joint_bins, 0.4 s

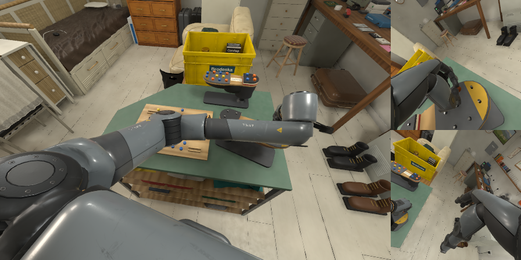R joints 62 91 -13 111 92 -100 38, 504 -335 1283, 0 0 -100, 100 0 0, 96, tips 17 -13 122, 29 106 123, 6 107 125, -18 107 121. L joints 60 10 -63 88 22 -87 70, 572 -147 906, 1 1 -100, -99 14 -1, 0, tips 17 -36 107, 24 -51 108, 6 -44 75, -13 -40 66. Torso joints 618. Base. Head 21 53. Camera 118 27 1365, 57 22 -79, 36 -93 0

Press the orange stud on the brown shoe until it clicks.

129 127 127 127 127 128 127 255 128 128 128 128 128 128 128 128 128 128 128 128 126 127 125 123 126 133 129 0 128 126 127 128 129 126 128 128 125 128 128 125 128 128 128 128 128 128
